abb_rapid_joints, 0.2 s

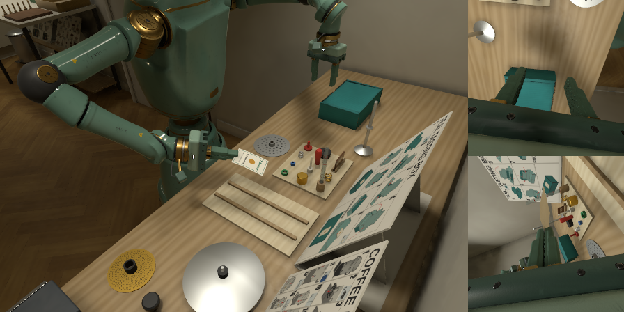R joints 62 95 -104 125 -88 -42 -93, 428 -337 142, 86 47 -19, -21 0 -98, 0. L joints 105 20 -92 86 126 -107 -9, 551 71 202, 3 -1 -100, -94 33 -3, 60. Torso joints 240. Base. Camera 762 -890 666, -40 66 -63, 88 47 -6
T_ROB_R: MoveAbsJ [62.0,95.2,-104.1,125.3,-87.5,-41.9,-93.2], vmax, fine, tool0;
T_ROB_R: g_MoveTo 0.2;
T_ROB_L: MoveAbsJ [105.0,20.1,-91.7,85.6,125.5,-107.2,-9.5], vmax, fine, tool0;
T_ROB_L: g_MoveTo 59.9;
Set_torso [240.3];
Set_base [0.0,0.0,0.0];

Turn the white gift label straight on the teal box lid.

T_ROB_R: MoveAbsJ [62.0,95.2,-104.1,125.1,-87.8,-42.0,-92.8], vmax, fine, tool0;
T_ROB_R: g_MoveTo 0.0;
T_ROB_L: MoveAbsJ [105.0,19.9,-91.8,85.4,125.6,-107.3,-9.4], vmax, fine, tool0;
Set_base [9.2,34.4,1.3];
